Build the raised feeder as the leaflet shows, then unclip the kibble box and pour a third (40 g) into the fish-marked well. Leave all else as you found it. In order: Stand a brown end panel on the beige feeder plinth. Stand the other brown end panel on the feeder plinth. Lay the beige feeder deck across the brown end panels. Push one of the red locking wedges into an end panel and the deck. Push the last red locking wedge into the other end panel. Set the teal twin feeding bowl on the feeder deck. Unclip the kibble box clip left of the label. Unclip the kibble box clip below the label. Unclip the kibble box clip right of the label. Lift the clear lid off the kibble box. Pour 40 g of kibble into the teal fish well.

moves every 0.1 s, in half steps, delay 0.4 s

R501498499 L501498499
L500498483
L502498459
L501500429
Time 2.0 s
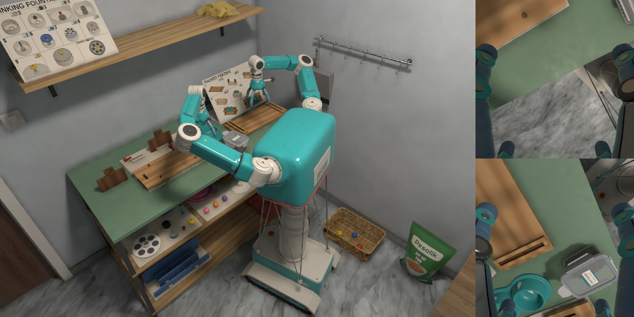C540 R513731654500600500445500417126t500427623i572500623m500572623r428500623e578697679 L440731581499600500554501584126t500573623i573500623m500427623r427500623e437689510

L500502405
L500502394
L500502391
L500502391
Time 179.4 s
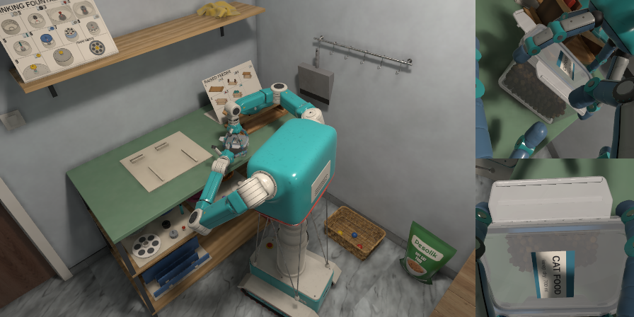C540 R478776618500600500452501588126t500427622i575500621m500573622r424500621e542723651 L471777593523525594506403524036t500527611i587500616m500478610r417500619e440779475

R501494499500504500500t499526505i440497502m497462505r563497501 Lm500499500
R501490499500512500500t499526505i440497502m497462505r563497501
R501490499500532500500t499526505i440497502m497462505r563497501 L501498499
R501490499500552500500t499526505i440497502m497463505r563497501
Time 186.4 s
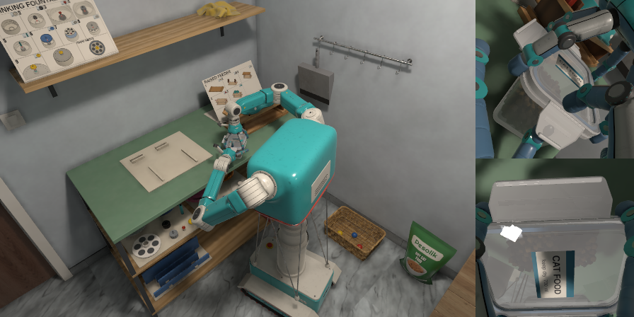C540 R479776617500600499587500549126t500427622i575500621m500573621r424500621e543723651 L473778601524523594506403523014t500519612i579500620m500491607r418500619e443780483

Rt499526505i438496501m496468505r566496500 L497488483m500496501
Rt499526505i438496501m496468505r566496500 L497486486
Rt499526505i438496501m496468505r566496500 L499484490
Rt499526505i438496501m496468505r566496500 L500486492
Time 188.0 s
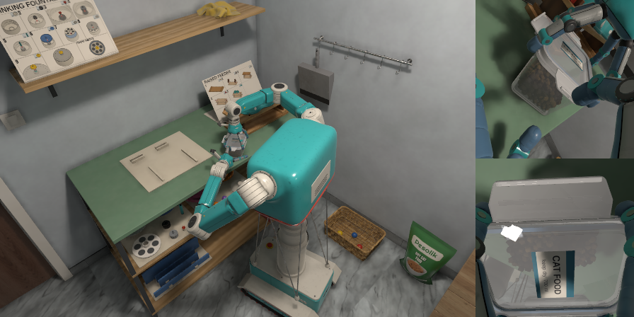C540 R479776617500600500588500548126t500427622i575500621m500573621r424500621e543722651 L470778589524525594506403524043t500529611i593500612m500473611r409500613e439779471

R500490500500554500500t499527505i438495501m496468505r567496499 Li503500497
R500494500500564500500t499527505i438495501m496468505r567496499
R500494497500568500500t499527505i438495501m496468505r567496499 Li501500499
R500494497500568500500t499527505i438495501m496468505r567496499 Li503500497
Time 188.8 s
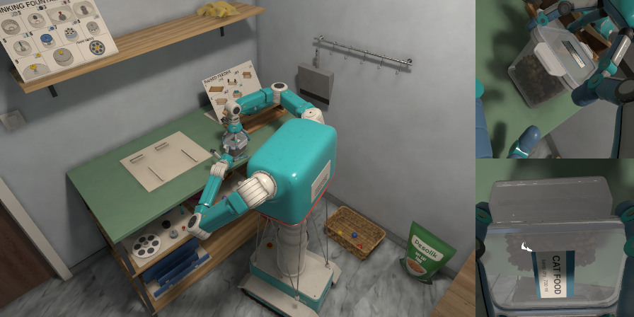C540 R478775618500600500600500500126t500427622i575500621m500573621r424500621e543722651 L470778589524525594506403524043t500529611i594500611m500472611r410500613e439779471

R500496497500566500500t499527505i438495501m496468505r567495499 L501498501
R501496499500566500500t499527505i438495501m496468505r567495499 L503498509503500500500
R501498499499564501500t499527505i438495501m496468505r567495499 L507498519507500499500
R501502499500542500500t499527505i438495501m496468505r567495499 L511500528510500499500
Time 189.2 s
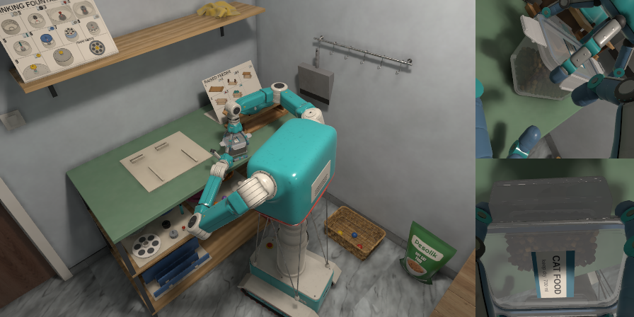C540 R478775617500600500587500451126t500427622i575500621m500573621r424500621e543722651 L470778589524525594506403524043t500529611i594500610m500472611r410500613e439779471

R501504499t499527505i438495501m496468505r567495499 L511502537511500497500
R501502499500502500500t499527505i438495501m496468505r567495499 L512502541513500496500
Rt499527505i438495501m496469505r567495499 L512500541513500496500
Rt499527505i438495501m496469505r567495499 L509500533510500499500
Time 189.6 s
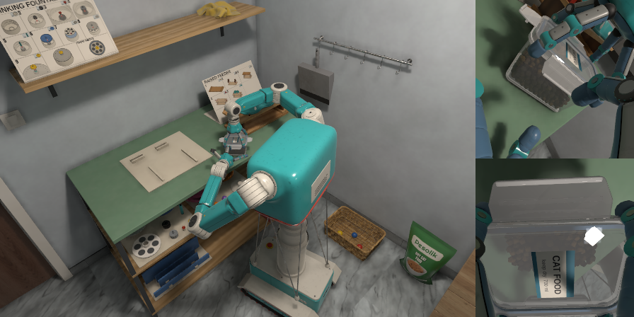C540 R478775617500600500553500415126t500427622i575500621m500573621r424500621e542722651 L471778592524523594506403522043t500529611i594500611m500472611r410500613e440780473

Rt499527505i438495500m496469505r567495499 L507500521507500499500
Rt499527505i438495500m496469505r567495499 L504498510504500499500
Rt499527505i438495500m496469505r567495499 L503498503
Rt499527505i438495501m496469505r567495499
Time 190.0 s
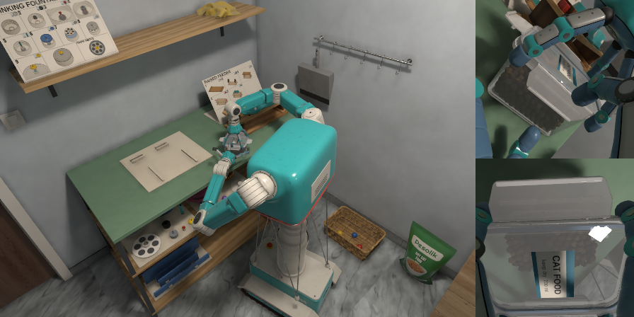C540 R478776617500600500547500412126t500427622i575500621m500573621r424500621e542723651 L473779600525513596503401513043t500528611i594500611m500472611r410500613e445783480

Rt499527505i438495501m496469505r567495499
Rt499527505i438495501m496469505r567495499 L501496499
Rt499527505i438495501m496469506r567495499 L501496501
Rt499527505i438495501m496469506r567495499 L503496503
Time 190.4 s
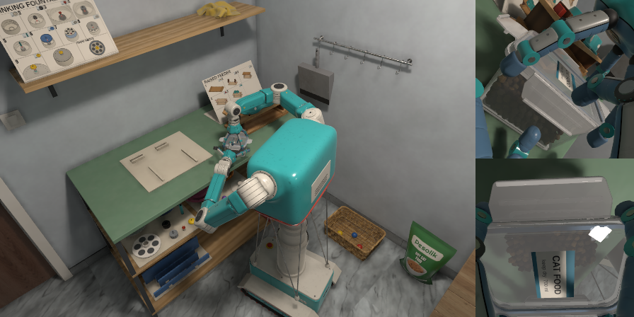C540 R478776617500600500547500412126t500427622i574500621m500573621r424500621e542723651 L474779604525510596503400510043t500528611i594500611m500472611r410500613e446783482

Rt499527505i438495501m496469506r567495499 L504498507
Rt499527505i438495501m496469506r568495499 L503498509
Rt499527505i438495501m496469506r568495499 L504496510
Rt499527505i438495501m496469506r567495499 L504496510
Rt499527505i438495501m496469506r567495499 L504496510
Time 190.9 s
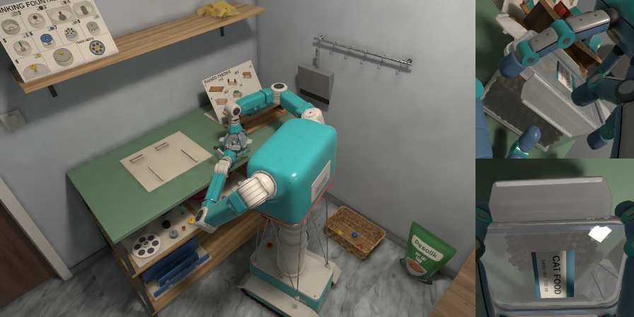C540 R478776617500600500547500412126t500427622i574500621m500573621r424500621e542723651 L474779604525510596503400510043t500528611i594500611m500472611r410500613e446783483

Rt499527505i438495501m496469506r567495499 L506496509
Rt499527505i438495500m496469505r567495499 L504498507
R501496499t499527505i438495500m496469505r567495499 L501496499
Rt499527505i438495501m496469506r567495499 L500496497m500499501
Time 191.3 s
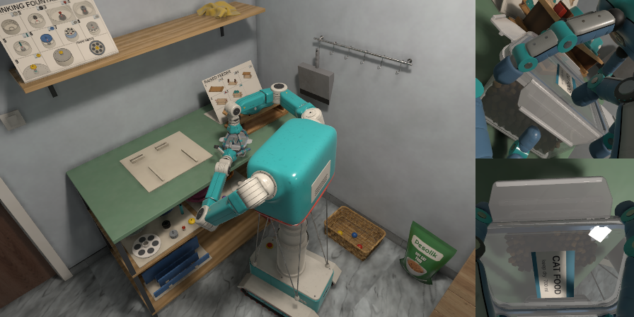C540 R478776617500600500547500412126t500427622i574500621m500573621r424500621e542723651 L475779607525510596503401510043t500528611i594500611m500472611r410500613e447783485

Rt499527505i438495501m496469506r567495499
Rt499527505i438495500m496469505r567495499
Rt499527505i438495500m496469505r567495499
Rt499527505i438495500m496469505r567495499
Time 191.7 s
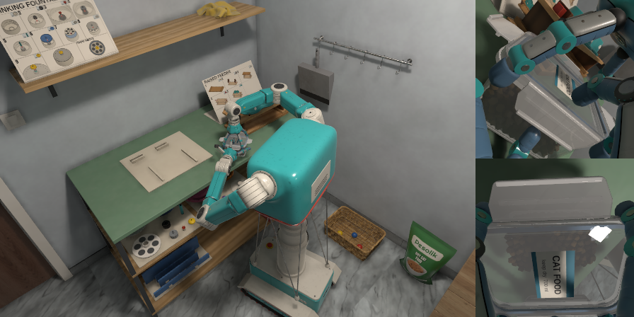C540 R478776617500600500547500412126t500427622i574500621m500573621r424500621e542723651 L475779607525510596503401510043t500528611i594500611m500472611r410500613e447783486

Rt499527505i438495500m496469505r567495499 Lt500496500i502500498m500502500r494500495
Rt499527505i438495500m496469505r567495499 Lt500494500m500505500
Rt499527505i438494500m496469505r567495499
Rt499526505i438494500m496469505r567495499 Lt500496500m500505500
Rt499526505i438494500m496469505r567495499 Lt500497500m500505500
Rt499527505i438494500m496469505r567495499 Lt500502500m500505500
Rt499527505i438494500m496469505r567495499 Lm500505500
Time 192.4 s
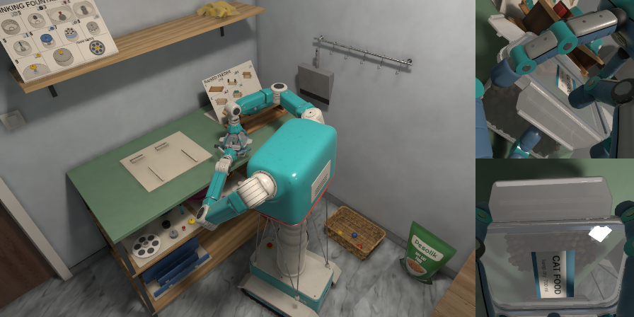C540 R478776617500600500547500412126t500427622i574500621m500573621r424500621e542723651 L475779607525510596503401510037t500524611i594500611m500474611r405500610e447783486

Rt499527505i438494500m496469505r567495499 Lm500504500
Rt499526505i438494500m496469505r567495499 Lm500504500
Rt499526505i438494500m496469505r567495499 Lm500504501
Rt499527505i438494500m496469505r567495499 Lm500504501
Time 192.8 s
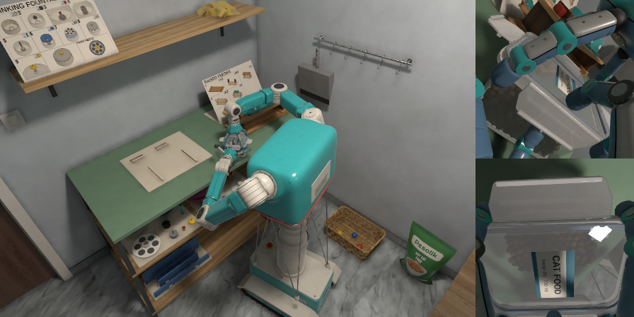C540 R478776617500600500547500412126t500427622i574500621m500573621r424500621e542723651 L475779607525510596503401510030t500523611i593500611m500479611r404500609e447783486

Rt499527505i438494500m496469505r567495499 Lt500497499m500501499
Rt499526505i438494500m496469505r567495499 Lt500492496i501500499m500508494r502500501
Rt499526505i438494500m496469505r567495499 Lt500486492i499500501m500517486r504500503
Rt499527505i438494500m496469505r567495499 Lt500483489i496500503m500524480r505500504
Rt499527505i438494500m496469505r567495499 Li495500504m500523481r505500504
Rt499527505i438494500m496469505r567495499 Lt500484490i495500504m500518485r505500504
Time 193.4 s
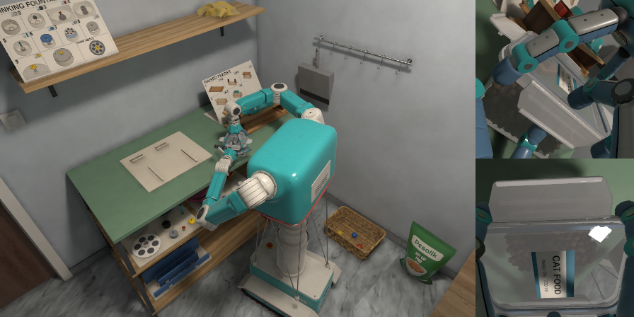C540 R478776617500600500547500412126t500427622i574500621m500573621r424500621e542723651 L475779607525510596503401510027t500524611i593500611m500484611r404500609e447783486

Rt499527505i438494500m496469505r567495499 Li495500504m500517487r505500504
Rt499527505i438494500m496469505r567495499 Lt500485491r506500504
Rt499527505i438494500m496469505r567495499 Lt500485490m500518485r506500504
Rt499527505i438494500m496469505r567495499 L500504497491500503500r506500504
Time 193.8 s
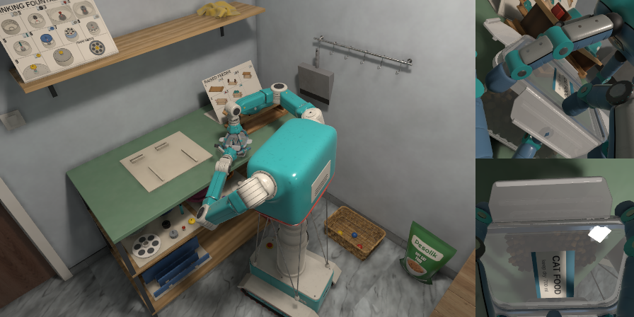C540 R478776617500600499547499412126t500427622i574500621m500573621r424500621e542723651 L475778608525509596503400509013t500518608i589500614m500491606r409500613e447783486

Rt499527505i438494500m496469505r567495499 L500504494484500504500m500518484r506500503
Rt499527505i438494500m496469505r567495499 L500504492479500504500
Rt498527505i438494500m496469505r567495499 L500504492477500505500t500487491m500516486r502500501
Rt498527505i438494500m496470505r567495499 L500496492483500505500t500494496m500508495r498500499
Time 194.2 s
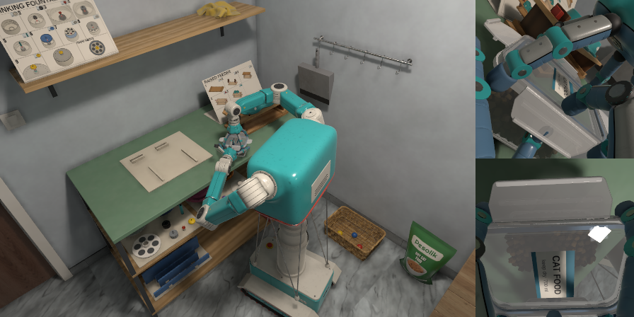C540 R478776617500600499547500412126t500427622i574500621m500573621r424500621e542723651 L475778607525509596503400509013t500518609i585500617m500491607r416500618e447783486

Rt498527505i438494500m496470505r567495499 L499488490t500500498m500500501r497500499
Rt498527505i438494500m496470505r567495499 L500486489t500501498m500498500
Rt498527505i438494500m496470505r567495499 L499488487t500503499m500497500
Rt498526505i438494500m496470505r567495499 L500490486m500498499
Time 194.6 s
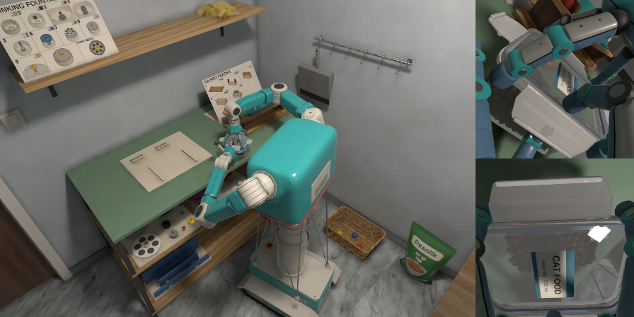C540 R478776617500600500548500412126t500427622i574500621m500573621r424500621e542723651 L475778606524522594506403521014t500519611i585500618m500491608r420500620e445781487

Rt498526505i438494500m496470505r567495499 L497492483t500501500m500499499
Rt498527505i438494500m496470505r567495499 L497490483t500499500
Rt498527505i438494500m496470505r567495499 L497486486m500500499
Rt498527505i438494500m496470505r567495499 L499484490
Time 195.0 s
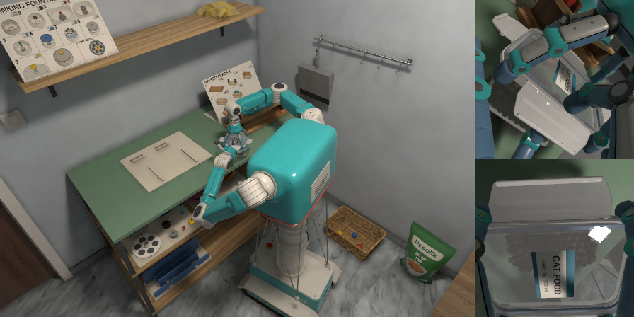C540 R478776617500600499547499412126t500427622i574500621m500573621r424500621e543723651 L474777604524524594506403523019t500520609i585500618m500488609r417500619e444780486

Rt498527505i438494500m496470505r567495499 L500486492
Rt498526505i438494500m496470505r567495499 L497492486
Rt498526505i438494500m496470505r567495499 L496500476t500501500i501500499m500498500r499500499
Rt498527505i438494500m496470505r567495499 L491512456t500509501i506500496m500487502r493500495
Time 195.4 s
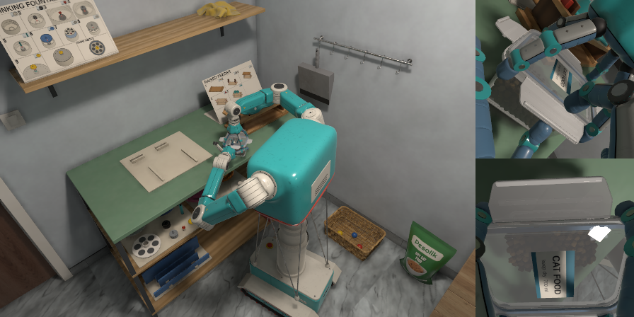C540 R478776617500600500547500412126t500427622i574500621m500573621r424500621e542723651 L473775601524524594506403524020t500520610i585500618m500487608r418500619e443780484

Rt498527505i438493500m496470505r567495499 L486524439m500486503r490500493
Rt498527505i438493500m496470505r567495499 L488520453i508500494m500488502r490500493
Rt498526505i438493500m496470505r567495499 L496506482i506500495m500493501r492500494
Rt498526505i438493500m496470505r567495499 Li505500495r495500496
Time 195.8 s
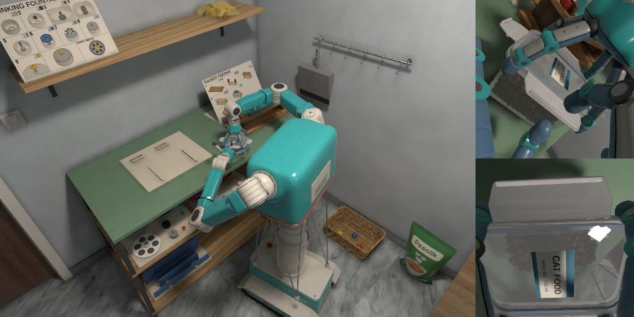C540 R478776617500600500547500412126t500427622i574500621m500573621r424500621e542723651 L472774597524524594506403524021t500521610i585500617m500486608r417500619e442780481

Rt498527505i438493500m496470505r567495499 Lt500500501r497500497
Rt499523504i446495503m497474505r557497503 Lt500503502i503500497m500495503
Rt499509503i478498506m499490503r524498507 L504496510t500506506m500488509e497496511
Rt500499500i500500501m500501500r499500500 L509496524t500509508m500489509r497500497e501498527
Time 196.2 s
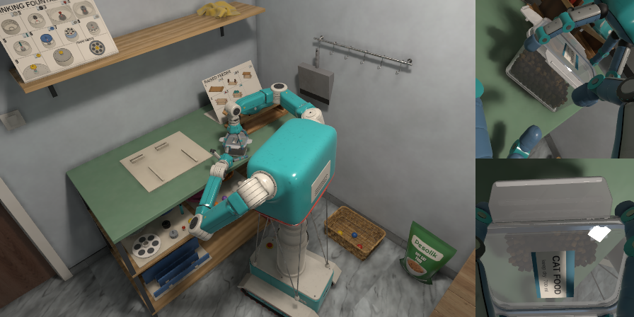C540 R478776617500600500547500412126t500427622i574500621m500573621r424500621e542723651 L470778589524525594506403524043t500529611i593500611m500473611r406500611e441781471

R500490500500496500500t500498500i501500500m500501500r498500499 L515494547513500496500m500493506r497500497e519512540
R500482500500492500500t500498500i502500500m500502501r498500499 L517492564527498493500e535524547
R500484500500494500500t500497499i502500499m500502500r498500498 L515494547523498495500t500502502e529520533
Rt500491495i507500496m500508496r490500493 Lt500501500e513510513
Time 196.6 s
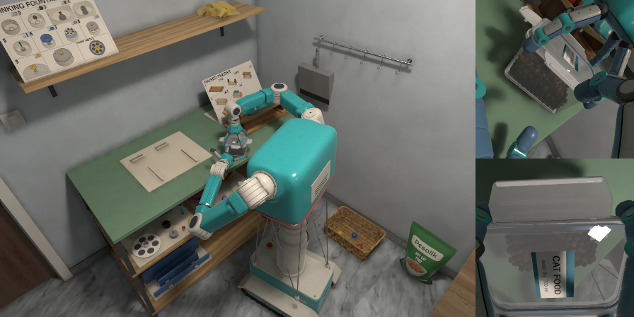C540 R478776617500600500547500412126t500426621i575500621m500574621r423500620e542723651 L471778591524525594506403524055t500533615i592500612m500465616r407500611e441780472

R501494499t500492494i507500495m500507495r488500491 L500496500501500499500
Rt500504502i496500502m500496502r500500501
Rt500516506i486500506m500486505r510500507 Lt500501500
Rt500514506i488500506m500487506
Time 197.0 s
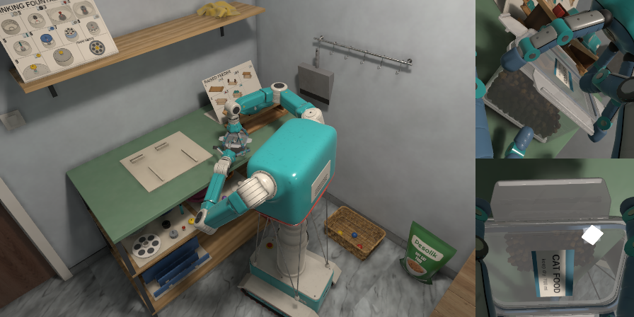C540 R478774618500600500551500414126t500422620i579500620m500578620r420500618e542722651 L474777601524511596503401510065t500539620i593500612m500460620r407500611e445784481

Ri490500503m500490503r513500507
Rt500494498i493500503m500492503r504500502
Rt500504502i479500506m500476506r517500506
Rt500516505i465500506m500462506r531500508
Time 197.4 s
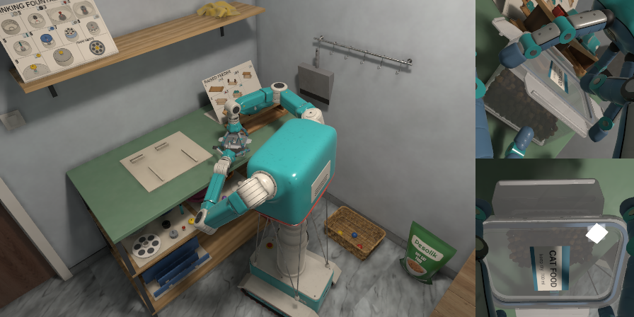C540 R478774618500600500551500414126t500426621i575500621m500575621r418500618e542722651 L473777601525511596502401510066t500539620i593500612m500460620r407500611e445784481

Rt500522506i455500504m500454504r541500508
hold
R501502499501500499500t500520504
hold
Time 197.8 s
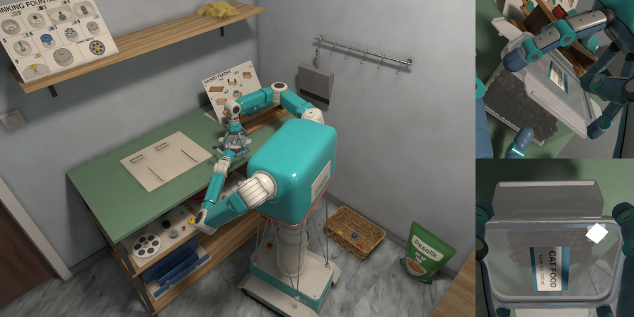C540 R478774617500600499551499414126t500426622i572500623m500573622r422500620e542722651 L473777601525511596502401510066t500540620i593500612m500460620r407500611e445784481

hold
hold
hold
hold
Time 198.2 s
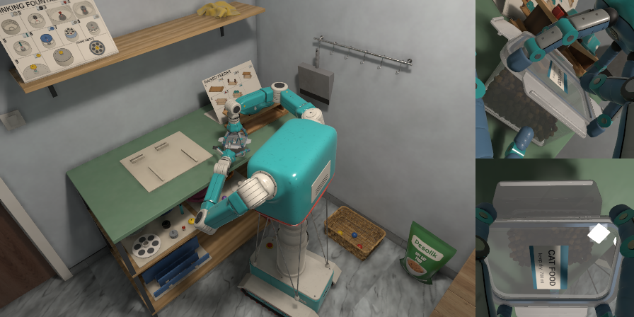C540 R478774617499600500551500414126t500428622i570500623m500572622r424500621e543721651 L473777601525511596502401510066t500540620i593500612m500460620r407500611e445784481

L501496501
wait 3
L504498513
L508498526
R501504501 L508498526
L505498517
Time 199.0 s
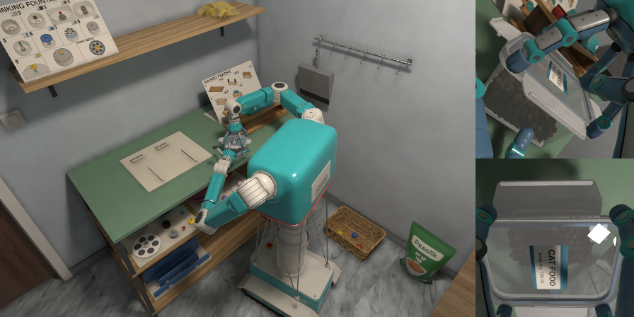C540 R478774617499600500551500414126t500428622i570500623m500572622r424500621e543721651 L473776602525511596502401510066t500540620i593500611m500460620r407500611e446784481

R501500499494500500500 L504496513
R501498499487500501500 L504494513m500499501
R501494496484500501500i457501503m501455503r536501506
R500492494484500501500
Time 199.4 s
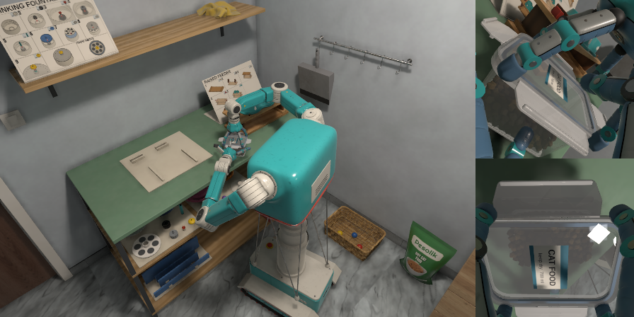C540 R478774618499600500551501414126t500428622i570500623m500572622r424500621e543721651 L474777605525511596502401511066t500540620i593500611m500461620r407500611e447784485

R500492492 L503496500m500498503
R500500494 L503496497
R499502493500500497500t500518504i461500502m500472499r515500501
R499502496506500497500t500514504i467500503m500490501r499500501 L503498497m500500502
